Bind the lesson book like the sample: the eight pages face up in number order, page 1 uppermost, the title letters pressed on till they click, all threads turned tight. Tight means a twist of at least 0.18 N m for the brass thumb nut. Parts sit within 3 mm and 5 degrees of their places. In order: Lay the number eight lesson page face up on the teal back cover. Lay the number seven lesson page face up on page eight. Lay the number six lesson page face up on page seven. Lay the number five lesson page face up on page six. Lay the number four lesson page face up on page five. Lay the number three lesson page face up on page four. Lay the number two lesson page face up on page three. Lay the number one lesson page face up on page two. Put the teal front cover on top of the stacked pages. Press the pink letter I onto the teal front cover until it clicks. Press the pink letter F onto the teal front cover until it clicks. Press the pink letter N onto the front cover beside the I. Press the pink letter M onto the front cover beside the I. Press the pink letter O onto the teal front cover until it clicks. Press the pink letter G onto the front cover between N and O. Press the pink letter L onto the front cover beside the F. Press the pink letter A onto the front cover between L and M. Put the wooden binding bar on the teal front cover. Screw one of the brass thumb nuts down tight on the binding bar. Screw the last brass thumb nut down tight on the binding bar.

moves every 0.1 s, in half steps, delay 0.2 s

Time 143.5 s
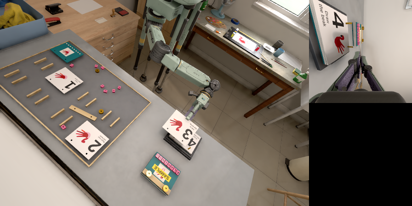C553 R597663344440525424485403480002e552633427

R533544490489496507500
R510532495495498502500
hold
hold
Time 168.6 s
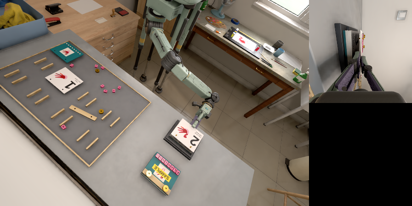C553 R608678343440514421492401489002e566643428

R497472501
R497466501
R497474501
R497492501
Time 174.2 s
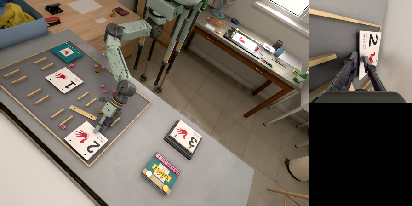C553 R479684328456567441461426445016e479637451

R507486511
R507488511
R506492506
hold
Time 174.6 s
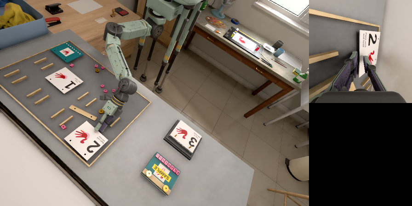C553 R480682330456567441461426446016e478635452

hold
hold
R504492506500500500503
R507484511500500500504
R509480512
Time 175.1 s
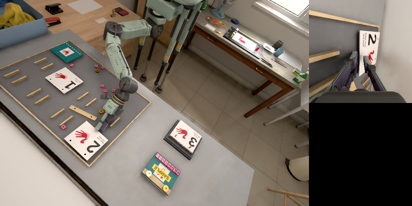C553 R481682331456567441461426446016e477635453

R509482510
R506490506
R501496503
hold
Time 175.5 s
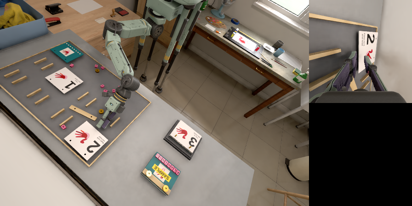C553 R483678333456567441461426446020e477633454

hold
hold
R496508494
R490516486
R487522483501502498500
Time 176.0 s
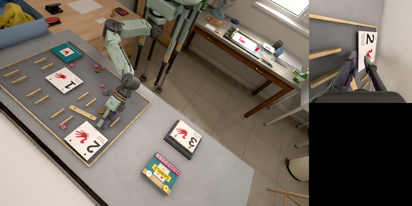C553 R482678333456567441461426446020e477633454

R485520482
R487520483498502499500e511506487
R487518483e511504487
R490512486e508508490
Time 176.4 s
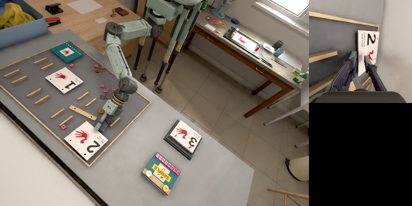C553 R479683329456568441459426446020e479636451

R493506491
R499502496500500500500
hold
R500500500
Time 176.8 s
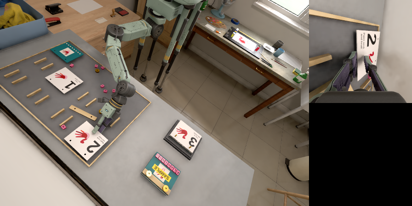C553 R478684327455567441459426446020e480637450

R497500501500500500480
hold
R500500500
hold
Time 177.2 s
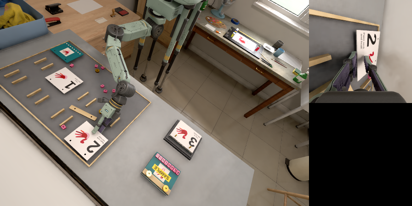C553 R478684327455567441459426446016e480637450

hold
hold
hold
hold
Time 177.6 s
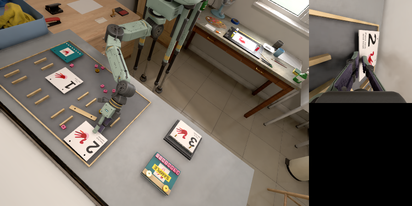C553 R478684327455567441459426447008e480637450

hold
hold
R500478500497500501500
R502448501494500504500
R506418500489500507500
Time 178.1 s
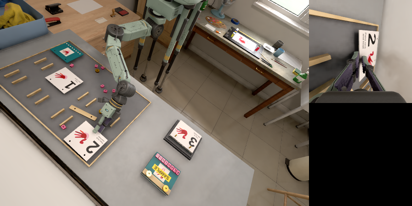C553 R478682327454566440460424448007e480636450

R518404502486500510500e501452509
R551420505486500510500e510454501
R583448510488502509500e520468490
R603478513492502506500e528482480
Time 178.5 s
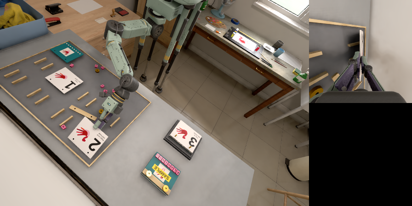C553 R481667327451558435465419454002e480628452

R610490513494500506500e535488474
R610494513494500504500e540490470
R612498514494500504500
R612498514494500504500
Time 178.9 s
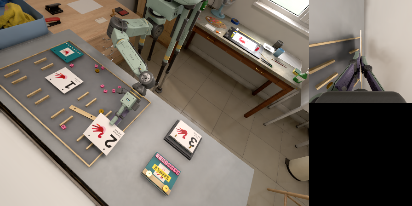C553 R505662330448551432469414460002e486625447

R610498513494500504500
R609496515494500504500e559496466
R611498516496500505500e565494466
R612496514496500505500e571496466
